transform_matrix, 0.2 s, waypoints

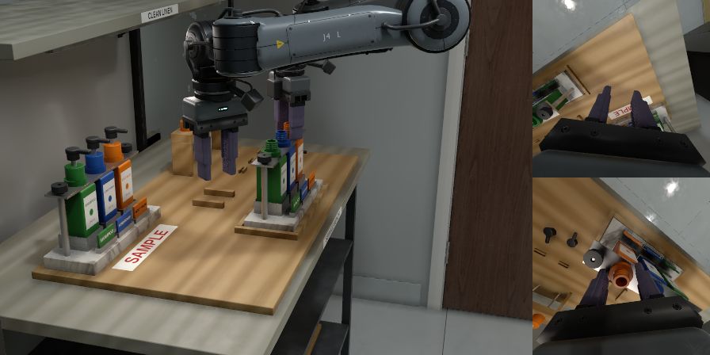R 240 -95 168, 0 0 -100, -72 70 0, 48. L 262 273 201, 0 0 -100, 62 79 0, 37. Base. Camera -142 1289 580, 28 -90 -34, -95 -30 0
right matrix: -0.698 -0.716 -0.001 0.240 -0.716 0.698 -0.002 -0.095 0.002 -0.001 -1.000 0.168; gripper: 0.048
left matrix: -0.787 0.618 -0.003 0.262 0.618 0.787 0.000 0.273 0.003 -0.002 -1.000 0.201; gripper: 0.037
base: 0.000 0.000 0.000

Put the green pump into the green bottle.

right matrix: -0.698 -0.716 0.000 0.240 -0.716 0.698 -0.002 -0.095 0.001 -0.002 -1.000 0.186; gripper: 0.053
left matrix: -0.787 0.617 -0.003 0.262 0.617 0.787 0.000 0.273 0.002 -0.002 -1.000 0.201
